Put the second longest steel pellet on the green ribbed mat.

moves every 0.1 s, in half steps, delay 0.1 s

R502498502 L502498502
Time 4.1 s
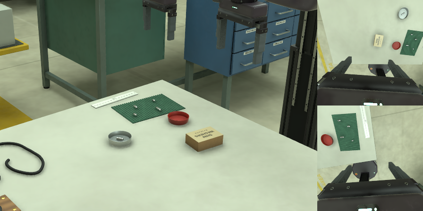C525 R503620639500600500440500580110e506530711 L550601543500600500441500580110e621519565

R502502502 L502502502
R502514502e500516494 L502514502e490518502
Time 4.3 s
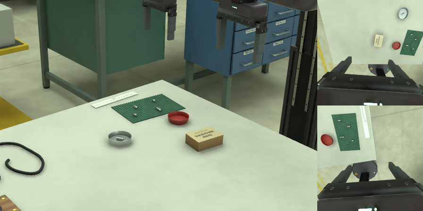C525 R503620640500600500440500580110e506530711 L550601543500600500441500580110e621519565

R502528502e500532494 L502528502e492532502
R502540502e500542494 L502540502e492542500
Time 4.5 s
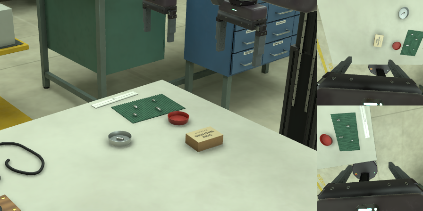C525 R503623640500600500440500580110e506531711 L550604543500600500440500580110e621520565

R500548502e498546494 L502548502e492546498
R500546502e498544494 L502546502e492546500
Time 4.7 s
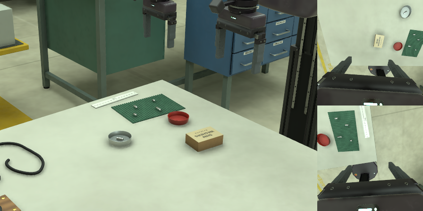C525 R503629640500600500440500580110e506538711 L550610543500600500440500580110e621527564

R502538502e500542494 L502538502e492542502
R502536502e500540496 L502534504e492542502
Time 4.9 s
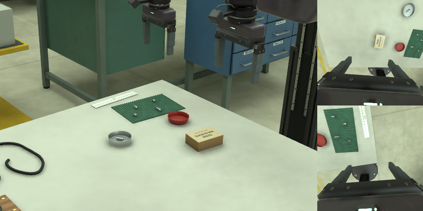C525 R503634639500600500440500580110e506543711 L550615543500600500440500580110e621532564

R502536502e500540496 L502536504e492542502
R502536502e500540494 L502538502e492542502
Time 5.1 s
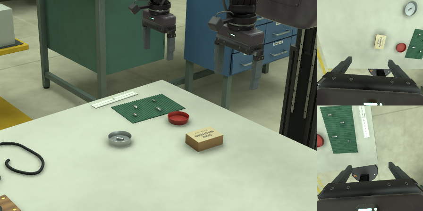C525 R503637640500600500440500580110e506545711 L550618544500600500440500580110e621534564

R502540502e500542494 L502540502e492542502
R502540502e500542494 L502540502e492544502
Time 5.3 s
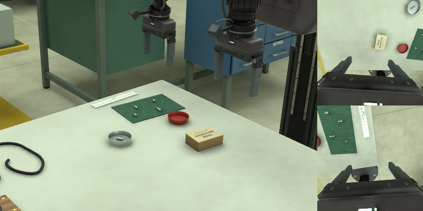C525 R503643640500600500440500580110e506552711 L550624544500600500440500580110e621541564

R502540502e500542496 L502538502e492544502
R500538502e500542496 L502536502e492544502
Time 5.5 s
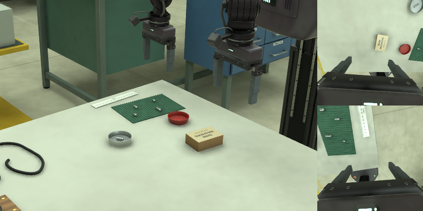C525 R503646639500600500440500580110e506554711 L550627544500600500440500580110e621543564

R500532502e500540496 L502532502e492540504
R502522502e502532498 L502522502e492534504
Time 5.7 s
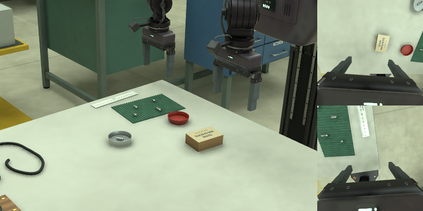C525 R503651640500600500440500580110e506560711 L550632543500600500440500580110e621550565

R502510502 L502510502
hold
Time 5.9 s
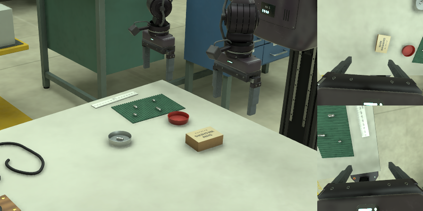C525 R503653640500600500440500580110e506562711 L550634543500600500440500580110e621552565

hold
hold
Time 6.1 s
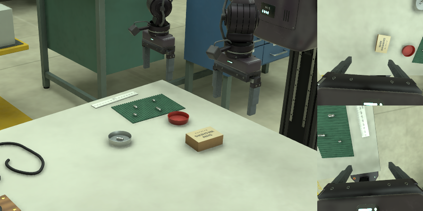C525 R503653640500600500440500580110e506562711 L550634543500600500440500580110e621552565

hold
L486502503498506504460
L468506503498512508460
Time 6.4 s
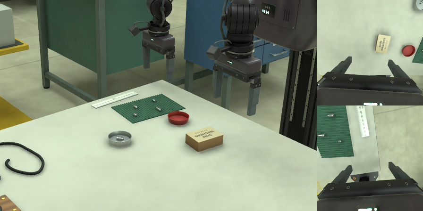C525 R503653640500600500440500580110e506562711 L549634543500600500441500581110e621552565

L448510504497520514460
L430514505497526520500
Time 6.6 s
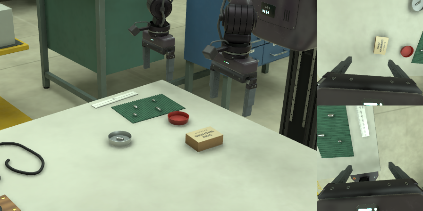C525 R503653640500600500440500580110e506562711 L545635544496600499446498584109e619553565

L422514505497530522460
L422514505495530522460
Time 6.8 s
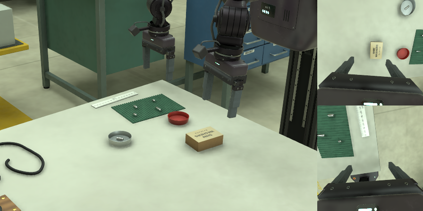C525 R503653640500600500440500580110e506562711 L536637544488599499455495589081e616555565

R502498502 L422514507495530522460e470532499
L422514507495530522460
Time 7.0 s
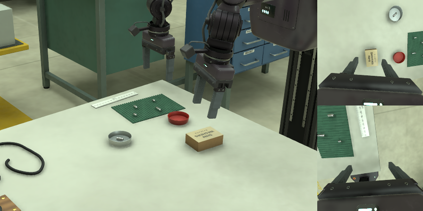C525 R503653640500600500440500580110e506562711 L527638544480598499467494594060e613558565

L422514505497528524465
L422514505497528524500
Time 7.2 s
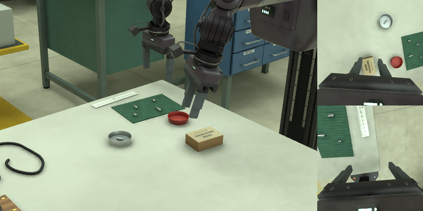C525 R503653640500600500440500580110e506562711 L519640545472596500478493597031e610561565

L422514507495530522500
L422516507495530522500
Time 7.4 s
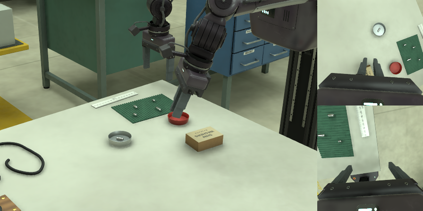C525 R503653640500600500440500580110e506562711 L512642545466594502486493599018e609563565

L424518507495530522500
L428520507495530522500
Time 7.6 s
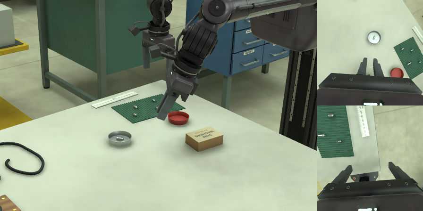C525 R503653640500600500440500580110e506562711 L503644545459591505499494600018e604566566

L434524507497528522500
L446528506497524520500
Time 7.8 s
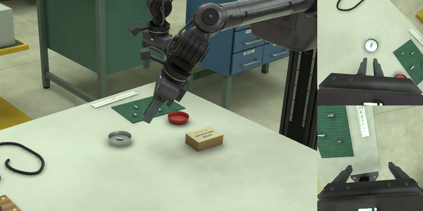C525 R503653640500600500440500580110e506562711 L493647546451587510513497599018e598573569

L464524505497518516500
L480516505498512510500
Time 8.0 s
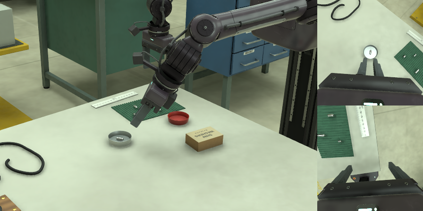C525 R503653640500600500440500580110e506562711 L487650547447584513522499598018e595577570

L492508502
hold
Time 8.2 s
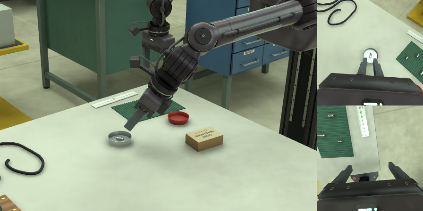C525 R503653640500600500440500580110e506562711 L485651547445582515525500597018e594579571

hold
hold
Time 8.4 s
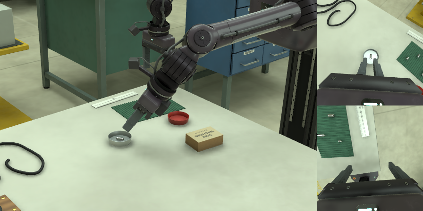C525 R503653640500600500440500580110e506562711 L485652547445582515525500597018e594579571

hold
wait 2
L508498504
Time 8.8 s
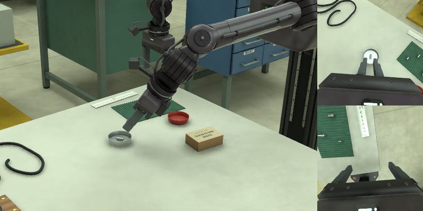C525 R503653640500600500440500580110e506562711 L485652547445582515525500597018e594579571

hold
hold
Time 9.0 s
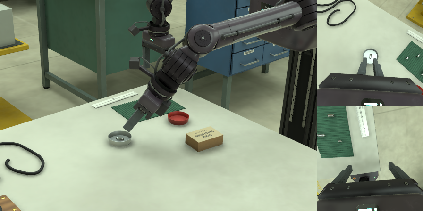C525 R503653640500600500440500580110e506562711 L485652547445582515525500597018e595579570

hold
L498508504
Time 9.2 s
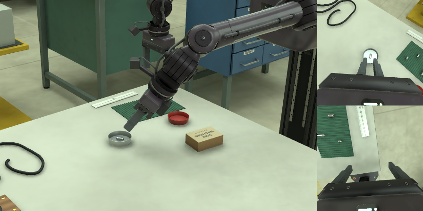C525 R503653640500600500440500580110e506562711 L486652547445582515525500597018e595579570

L490518508
L484528509
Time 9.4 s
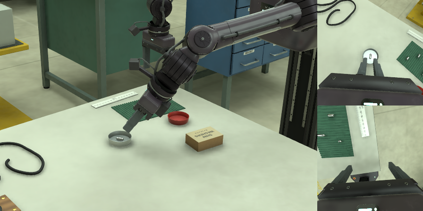C525 R503653640500600500440500580110e506562711 L484654547445582515525500597018e593581572

L482530509500498502500
L484528507
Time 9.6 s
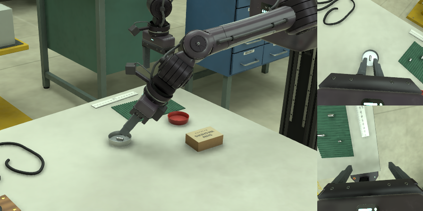C525 R503653640500600500440500580110e506562711 L482658548444582515525500597018e590584574

L488520504
L494512506
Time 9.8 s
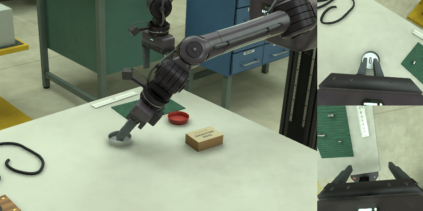C525 R503653640500600500440500580110e506562711 L480660548444582514525500597018e588587576

L498506506
hold
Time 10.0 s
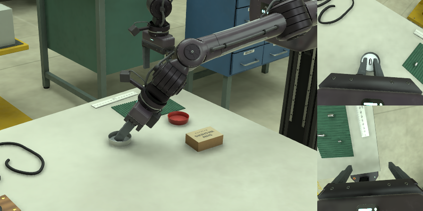C525 R503653640500600500440500580110e506562711 L479661549444582514525500597018e587588577

hold
hold
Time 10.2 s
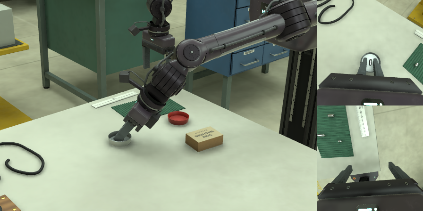C525 R503653640500600500440500580110e506562711 L479661549444582514525500597018e586588578

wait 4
L508498504498500500482
hold
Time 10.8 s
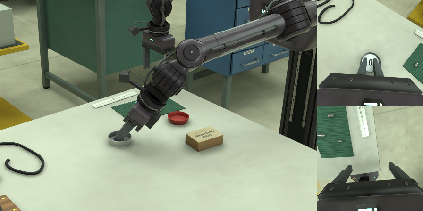C525 R503653640500600500440500580110e506562711 L479661549444582514525500597018e587588577

L506498502
hold
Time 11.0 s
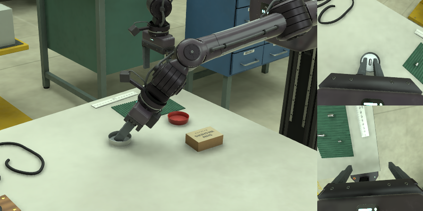C525 R503653640500600500440500580110e506562711 L479661549444582514525501597012e587588577

hold
hold
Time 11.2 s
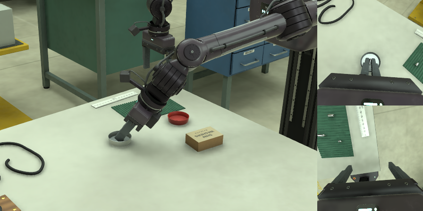C525 R503653640500600500440500580110e506562711 L479661549444582514525501597006e587588577

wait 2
L506486504
L508474506500502500500
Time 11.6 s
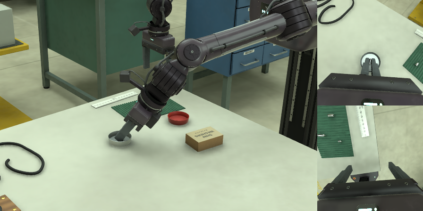C525 R503653640500600500440500580110e506562711 L479661549444582514525501597006e587588577

L513458514500506500500
L519450525502512500500
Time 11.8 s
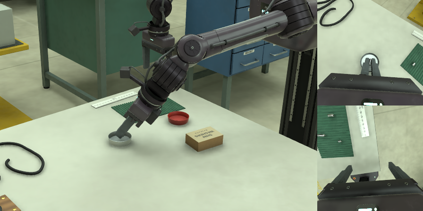C525 R503653640500600500440500580110e506562711 L480656550444582515527501596006e589584575

L526460545502522500500e519462485
L531478563500532500500
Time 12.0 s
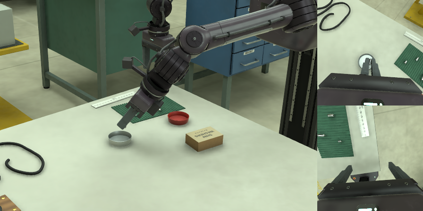C525 R503653640500600500440500580110e506562711 L482652554446582520534500594006e592579573

L531492571500536500500
L529496571502536500500
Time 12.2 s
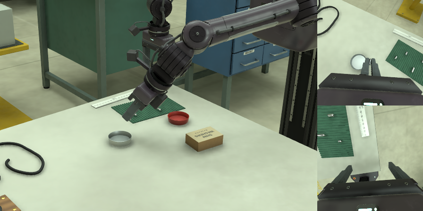C525 R503653640500600500440500580110e506562711 L484651560448582525544501590006e593577572

L529498571502536498500
L531498569500534498500
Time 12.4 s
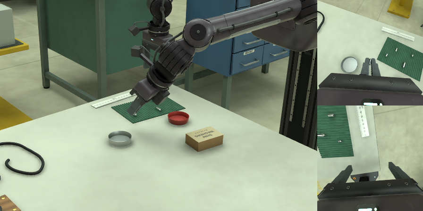C525 R503653640500600500440500580110e506562711 L487651568452582532555500583006e595575571

L531502571500534500500
L531504569500536500500
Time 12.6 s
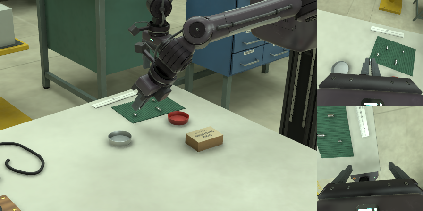C525 R503653640500600500440500580110e506562711 L491651577458582539568500573006e596572571

L528514561500534500500
L524520551502530500500
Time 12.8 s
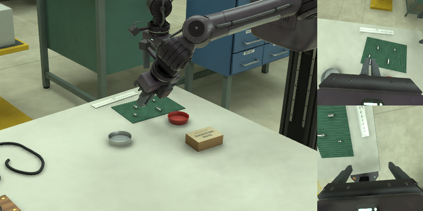C525 R503653640500600500440500580110e506562711 L494652584464582544578500563006e596572571

L515522533502518500500
L509518520
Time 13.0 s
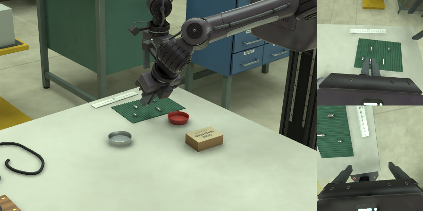C525 R503653640500600500440500580110e506562711 L495654588467582548582499557006e595572572

L506510510
hold
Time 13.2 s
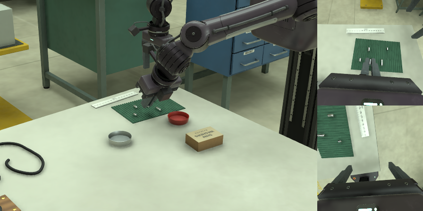C525 R503653640500600500440500580110e506562711 L496657589468582548582499557006e595573572

hold
L502498500
hold
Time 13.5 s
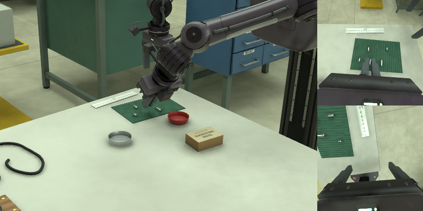C525 R503653640500600500440500580110e506562711 L496656589468582548582499557006e595573572

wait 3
L502498500
L500498500
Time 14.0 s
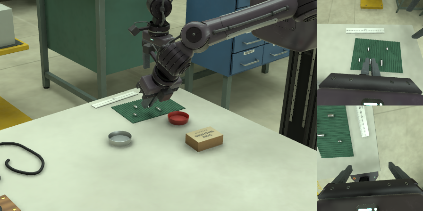C525 R503653640500600500440500580110e506562711 L496656589468582548582499557006e595573572

hold
hold
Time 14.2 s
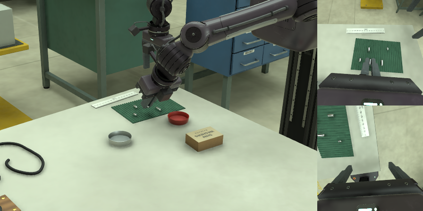C525 R503653640500600500440500580110e506562711 L495657589468582548582499557006e594574572

hold
L504506500498500500500
L502516500
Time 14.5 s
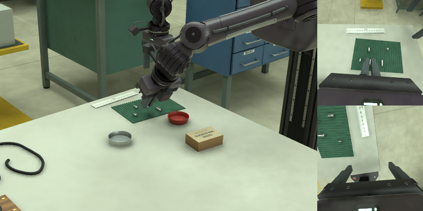C525 R503653640500600500440500580110e506562711 L496657589468582547582500557006e594574572

L502520502
L502516502
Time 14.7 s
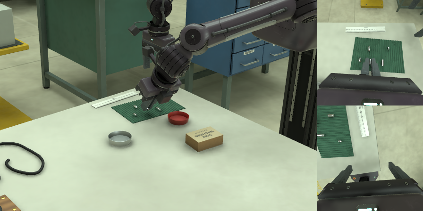C525 R503653640500600500440500580110e506562711 L495659589468582547582500557006e594575572

L502512502
L502506500
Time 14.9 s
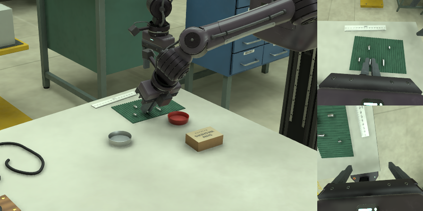C525 R503653640500600500440500580110e506562711 L495661589468582547582500557006e593576572

hold
hold
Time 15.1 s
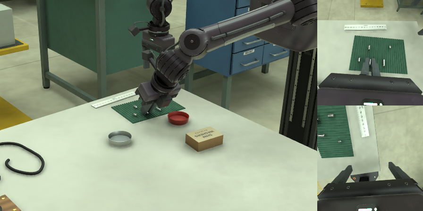C525 R503653640500600500440500580110e506562711 L495661589468582547582500557006e593576572

hold
L502498502500500500512
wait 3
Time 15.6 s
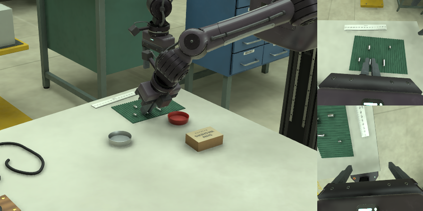C525 R503653640500600500440500580110e506562711 L495661589468582547582500557006e593576572

hold
hold
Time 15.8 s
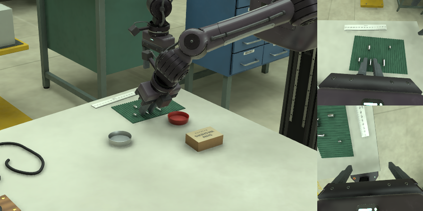C525 R503653640500600500440500580110e506562711 L495661589468582547582500557018e593576572

L506492496
L512482490
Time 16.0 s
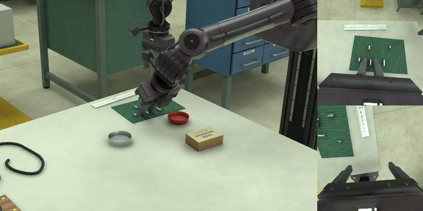C525 R503653640500600500440500580110e506562711 L495661589468582547582500557018e593576572

L519462481
L531442471
